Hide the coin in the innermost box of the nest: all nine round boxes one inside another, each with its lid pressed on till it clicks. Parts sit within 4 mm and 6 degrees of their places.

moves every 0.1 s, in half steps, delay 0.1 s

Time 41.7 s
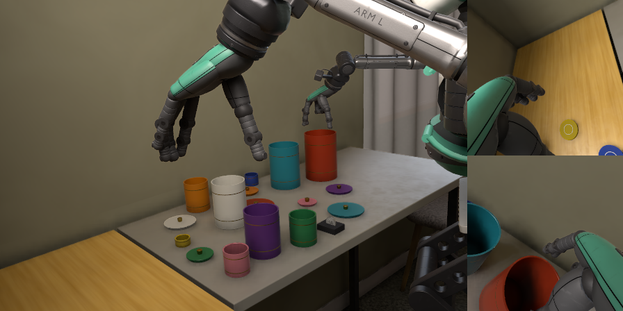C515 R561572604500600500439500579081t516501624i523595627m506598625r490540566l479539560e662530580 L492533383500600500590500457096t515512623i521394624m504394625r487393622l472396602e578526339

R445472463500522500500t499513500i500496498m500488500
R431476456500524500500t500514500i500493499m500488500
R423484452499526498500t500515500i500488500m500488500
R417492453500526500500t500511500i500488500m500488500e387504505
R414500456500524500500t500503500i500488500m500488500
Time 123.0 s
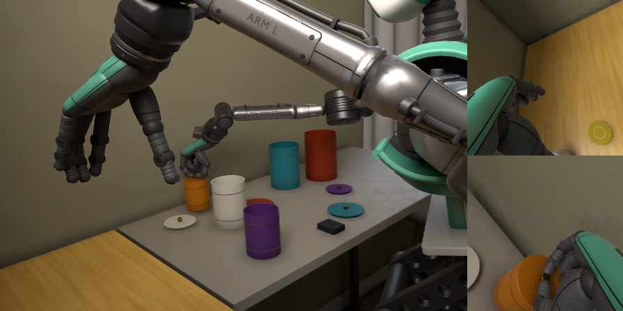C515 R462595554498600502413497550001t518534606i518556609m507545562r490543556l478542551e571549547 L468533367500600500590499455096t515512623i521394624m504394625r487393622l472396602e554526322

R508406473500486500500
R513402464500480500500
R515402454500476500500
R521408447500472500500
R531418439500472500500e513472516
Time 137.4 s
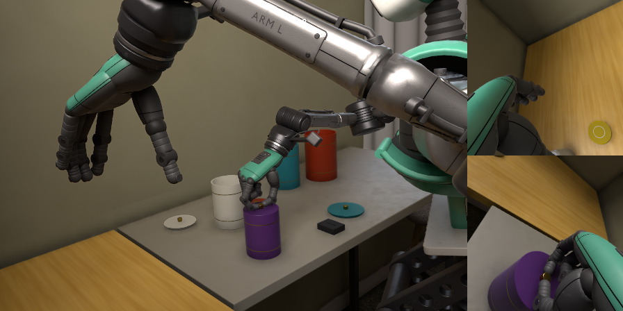C515 R506595478495600498413495450002t518535605i519557607m506545563r490543556l478542551e587560553 L468533367500600500590500455096t515512623i521394624m504394625r487393622l472396602e554526322

R501480502
R498462505
R494446511
R488432523e489464509
R481420532e489456511
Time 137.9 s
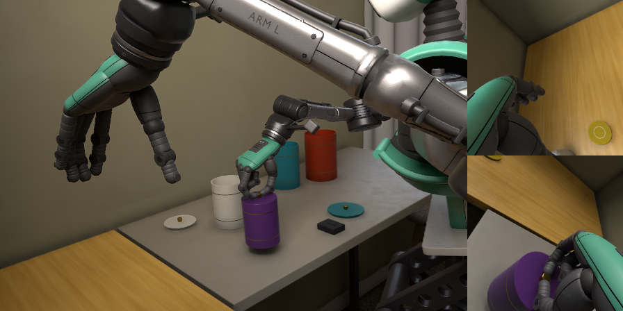C515 R505585481496600499413496450001t518534606i518557608m506545563r490543556l478542551e585556554 L468533367500600500590500455096t515512623i521394624m504394625r487393622l472396602e554526322

R477408543
R473404549499500498500
R470408556
R467416564
R463434572
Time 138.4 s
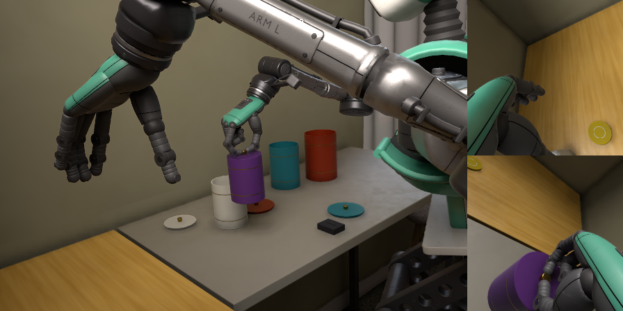C515 R497562495497600498413496450001t518534606i518557608m506545563r490543556l478542551e582545556 L468533367500600500590500455096t515512623i521394624m504394625r487393622l472396602e554526322

R461452577
R461468582
R463482581
R472496571
R481508558
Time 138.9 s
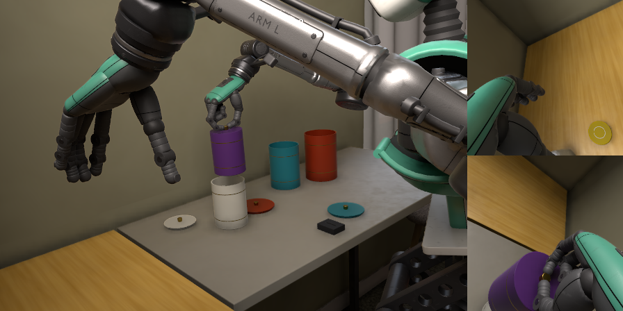C515 R487555515497600498413496450001t518534606i518557608m506545563r490543556l478542551e581541556 L468533367500600500590500455096t515512623i521394624m504394625r487393622l472396602e554526322

R489516540
R494518522
R499510507
hold
hold
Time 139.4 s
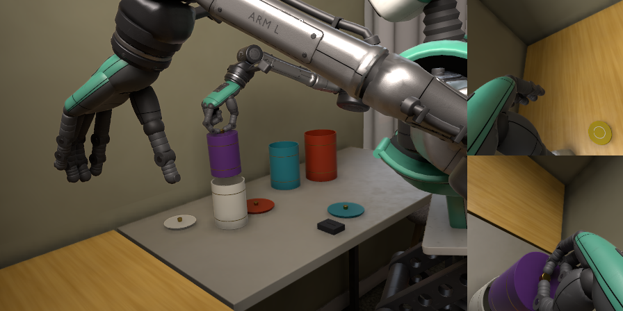C515 R486559521497600498413496450001t518534606i518557608m506545563r490543556l478542551e582543556 L468533367500600500590500455096t515512623i521394624m504394625r487393622l472396602e554526322

hold
hold
hold
hold
hold
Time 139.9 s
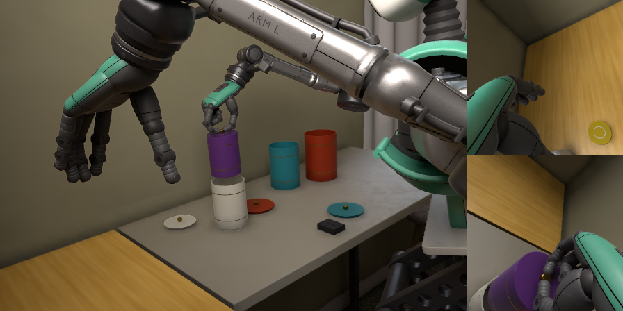C515 R486559521497600498413496450001t518535606i518557608m506545563r490543556l478542551e582543556 L468533367500600500590500455096t515512623i521394624m504394625r487393622l472396602e554526322

hold
hold
R506504504499500503500
R509510507497500503500
R507512506
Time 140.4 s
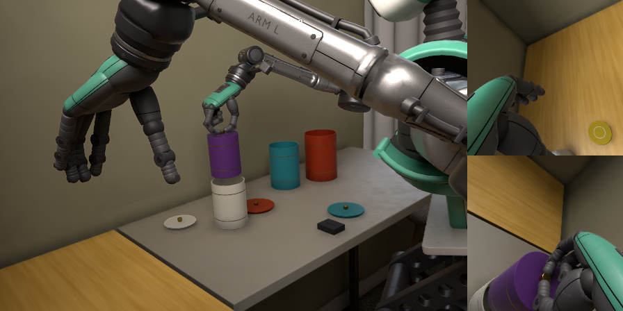C515 R487560522495600497413495450001t518535606i518557608m506545563r490543556l478542551e584544557 L468533367500600500590499455096t515512623i521394624m504394625r487393622l472396602e554526322

R503514501498500501500e509502505
R500516500
R500518500
R502526499
R502536499
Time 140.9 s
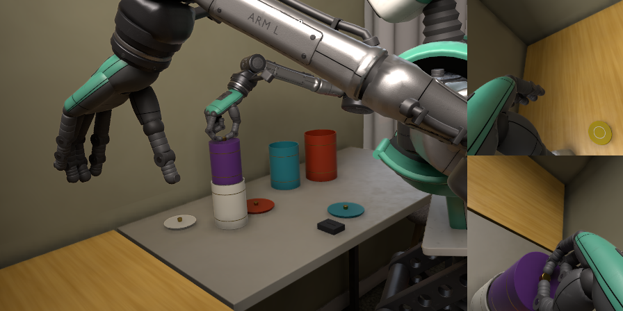C515 R487566522495600497413494451001t518535606i518557608m506545563r490543556l478542551e586546558 L468533367500600500590500455096t515512623i521394624m504394625r487393622l472396602e554527322

R502544499
R500548500
R500552500
R500550500
R502552499
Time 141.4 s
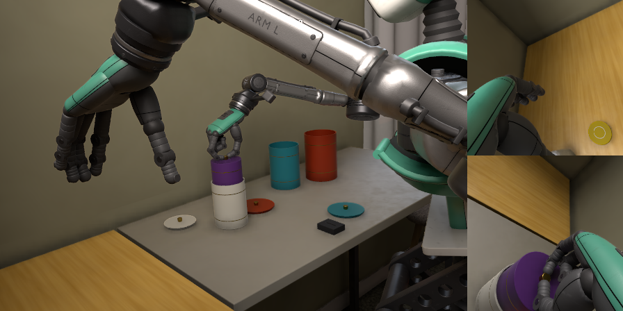C515 R487580522495600497413494450001t518535606i518557608m506545563r490543556l478542551e588552557 L468533367500600500590500455096t515512623i521394624m504394625r487393622l472396602e554527322

R504550498
R504548498
R506544498
R506532498
R504520498
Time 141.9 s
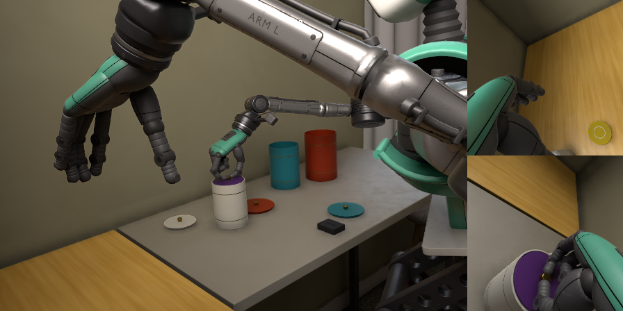C515 R488593522495600497413494450001t518535606i518557608m506545563r490543556l478542551e591557557 L468533367500600500590500455096t515512623i521394624m504394625r487393622l472396602e554527322

R500508500
R500500500
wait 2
R500498500t501511494i502489493
R500496500t500500501i500499500
R502488499t500499500i500501500e500490504
R502480499t500498500i500501500e500486504
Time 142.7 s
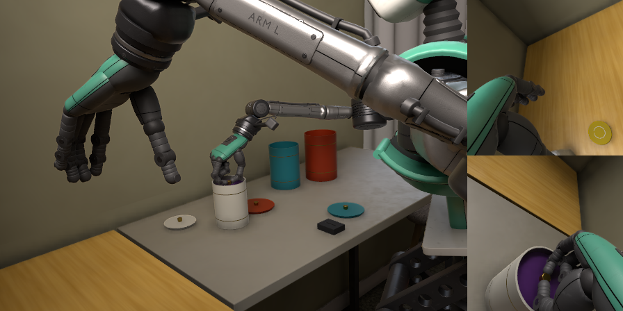C515 R488594522495600497413494450003t517533607i518558609m506545563r490543556l478542551e591556557 L468533367500600500590500455096t515512623i521394624m504394625r487393622l472396602e554527322

R500474500t500498499i500502499
R500472500i499505500m500499503r500498502l500499502
R502482499m500498507r500499504
Rm500498507r500497504l501498505
Rt500501500i500500499m500500506r500499505l500499504
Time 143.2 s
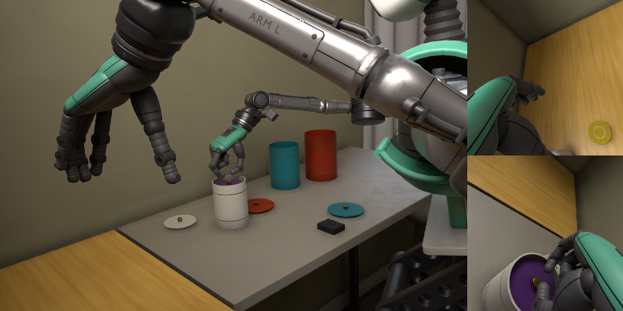C515 R488588522495600497413494450007t517531606i518562609m506543568r490542559l478541553e591554557 L468533367500600500590500455096t515512623i521394624m504394625r487393622l472396602e554526322

Rm500500502l500500503
R500498500t500497500i500503499m500500502r500500504l500500502
R498486501500502500500t500494500i500505500m500500502r500500502
R490474502500506500500m500500502r500500502l500500501
R467470505500510500500m500500502r500500502l500500501
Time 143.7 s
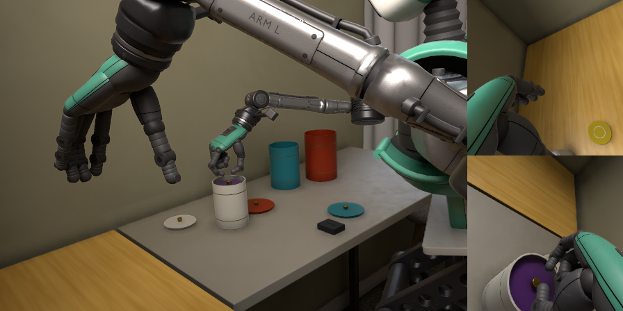C515 R487586522495600497413494451012t517528606i518566608m506543573r490540564l478540558e590553557 L468533367500600500590500455096t515512623i521394624m504394625r487393622l472396602e554526322

R441474510500516500500
R419490515502520499500l501499501
R408510520502522499500l501499501
R412534518502522499500
R419556513502522499500
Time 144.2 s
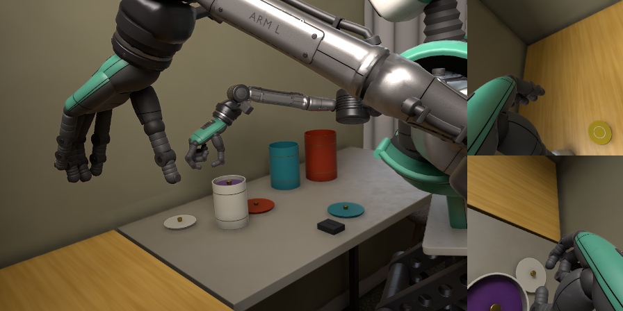C515 R469584526496600498406496466014t518526606i518567608m506543574r490540566l479539559e573551548 L468533367500600500590500455096t515512623i521394624m504394625r487393622l472396602e554526322

R431572508501518502500
R442584503501516502500
R455590502503514501500
R465586500503512501500e470514456
R478568501
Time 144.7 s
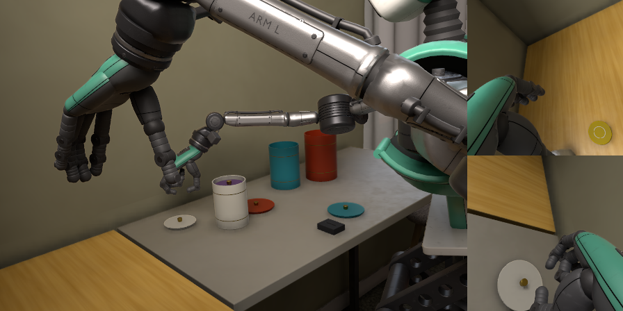C515 R453605527497600499402497480014t518526606i518567608m506543574r490540566l479539559e562555535 L468533367500600500590500455096t515512623i521394624m504394625r487393622l472396602e554526322

R492546501501504502500
R498524501
hold
hold
hold
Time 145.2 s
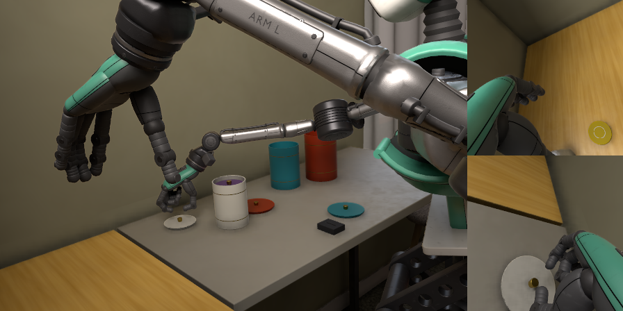C515 R451613527496600499402496483014t518526606i518567608m506543574r490540566l479539559e560556532 L468533367500600500590500455096t515512623i521394624m504394625r487393622l472396602e554526322

R502516499t500505500i500495500
R501532497
R501534497i500495500
R500526500t500502500i501495500
R500516500i501495500
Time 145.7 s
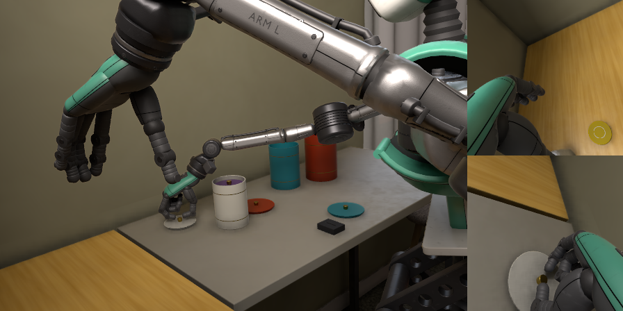C515 R452620526496600499402496483006t518531606i518561608m506543574r490540566l479539559e560559529 L468533367500600500590500455096t515512623i521394624m504394625r487393622l472396602e554526322

R500508500t500502500i501495500
Rt500503500i500495500
Rt500502500i499499499
Rt500502499i500498498r500500499
Rt501505498i501495497m500500497r500500497l500500498
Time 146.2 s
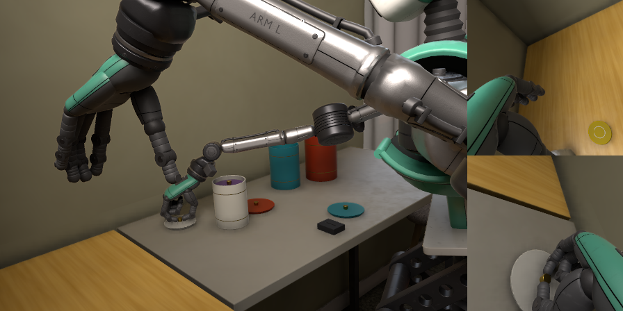C515 R451620526496600499402496483002t517533606i518558608m506543574r490540566l479539559e559559529 L468533367500600500590500455096t515512623i521394624m504394625r487393622l472396602e554526322

R501500502t501506497i501492496l501500497
R503494501m500500497r500500497
R503480501t501507497i502492496m500500497r500500497l501501497
R504460500500496500500m500500497r500500497
R510430502500488500500m500500497r500500497l500500498
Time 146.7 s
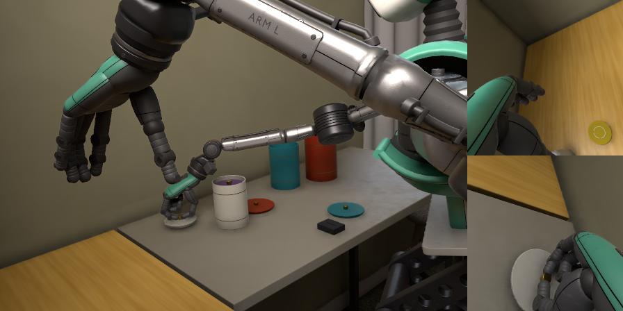C515 R452616526496600499402496482001t518534606i519557608m506543569r491540561l479540555e561558531 L468533367500600500590500455096t515512623i521394624m504394625r487393622l472396602e554526322

R518408506500484500500m500500497r500500497l500500498
R524396505500480500500
R532394504499478498500m500500497r499501498l500501498e518462542
R546398500499478498500
R561408496499478498500
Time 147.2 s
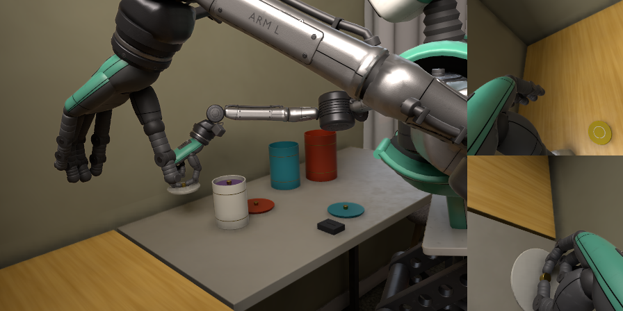C515 R459591527496600499406496465001t518534606i520557608m506543565r490541558l479541552e566550543 L468533367500600500590499455096t515512623i521394624m504394625r487393622l472396602e554527322

R580430490500478500500m500501499r500501499l500501499
R595454483499480498500
R602482478499486498500
R594504475499490498500t501506497m500501499r500501499
R568522480e557510526
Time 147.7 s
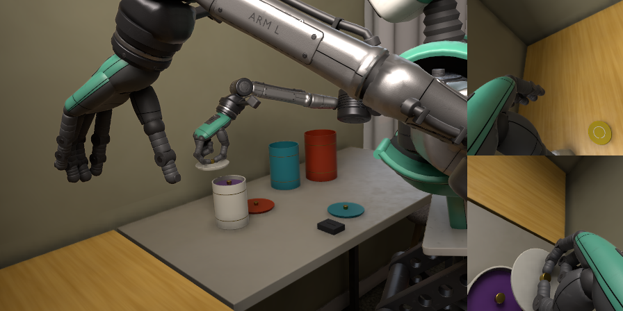C515 R482580523496600499413496452002t518534606i520557608m506544563r490542557l478542551e584552555 L468533367500600500589500455096t515512623i521394624m504394625r487393622l472396602e554527322

R540526487
R519518494
Rt500504498i500494497r500501499
R500500500497498499500t500501499i499496498r500501500
Rm500500501r500500501
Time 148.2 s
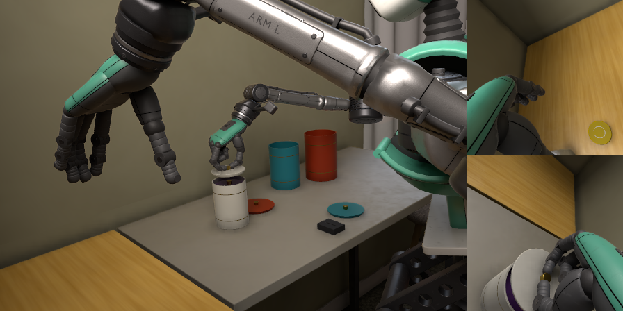C515 R488584521496600498413496451002t518534606i519557608m506545563r490543556l478542551e589553557 L468533367500600500590500455096t515512623i521394624m504394625r487393622l472396602e554526322

Rm500500502l500500501
R500502500t500503499i501494498m500499502r500499501
R501514502501500497500t501506497i502491496
R500526504502500495500t501509495i502489494
R499526503t501510495m500501499r499501499
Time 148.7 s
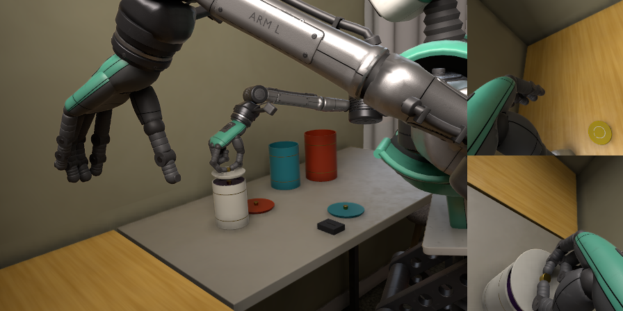C515 R488587522499600498413498450001t518534606i518557608m506544565r490542557l478542552e589554557 L468533367500600500590500455096t515512623i521394624m504394625r487393622l472396602e554526322

R498520501i502489494l500500499
R500518500m500501498
R502518499
R502522499
R500528500t501513494i503487493
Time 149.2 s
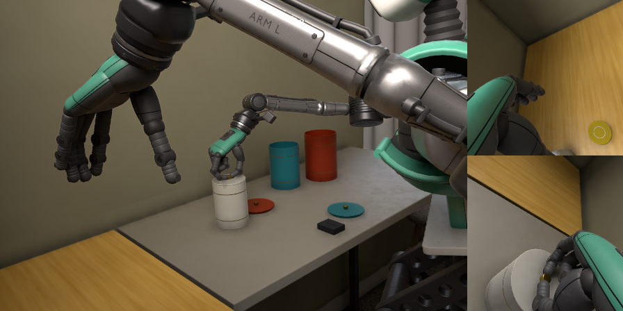C515 R488591522498600498413498450002t518534606i519557608m506545563r489543556l478542551e589555556 L468533367500600500590500455096t515512623i521394624m504394625r487393622l472396602e554526322

R501528502t501515492i503485491
Rt502517491i504483490
Rt502519489i504481488r500500499
Rt502521488i504480487
R503524501t503522487i505479486
R503516501t502522487
R502504499
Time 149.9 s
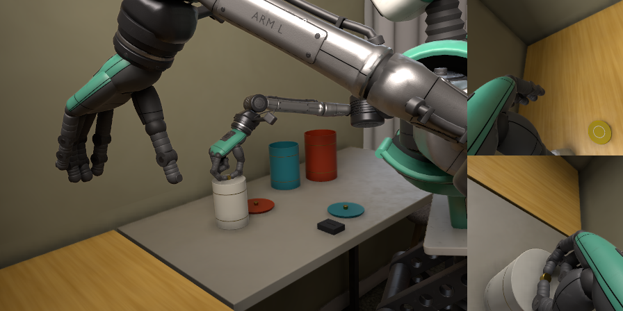C515 R488591522498600498413497450002t518534606i519557607m506545563r490543556l478542551e589556556 L469533367500600500590500455096t515512623i521394624m504394625r487393622l472396602e554526322

R502494499
R502482499
R503462501
R504440505t502522485i505478483
R509424511
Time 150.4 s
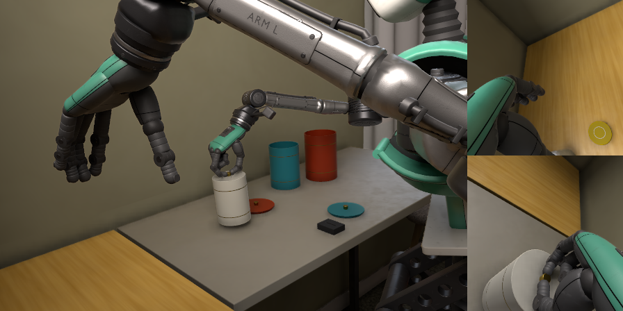C515 R488585522499600499413498450001t518534607i518556609m506545563r490543556l478542551e588553557 L468533367500600500590500455096t515512623i521394624m504394625r487393622l472396602e554526322

R516414522
R525414537e516462517
R535420552e527462521
R544428568
R550438576502500499500
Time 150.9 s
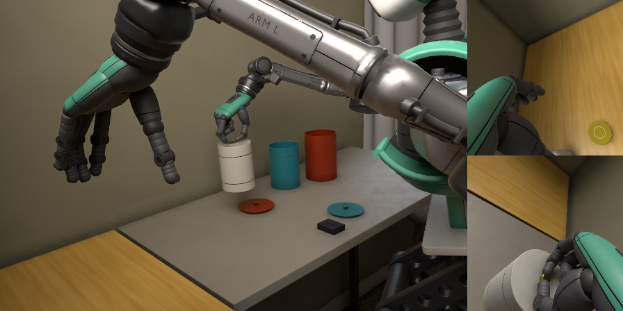C515 R495564534499600499413498450001t518535607i519557609m506545563r490543556l478542551e594545561 L468533367500600500590499455096t515512623i521394624m504394625r487393622l472396602e554527322

R555448583
R558456586500500500500
R559460588
R557460589
R558462590500500500500e541478509
